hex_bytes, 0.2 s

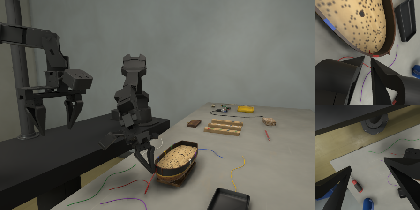R -243 152 514, -1 100 -2, 55 2 84, 66. L -22 301 588, 36 87 -34, 22 -43 -88, 13. Camera 355, 0 19 98, 100 1 0

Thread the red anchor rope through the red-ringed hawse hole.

8008008008008008000007F982477A8647857BFCD9
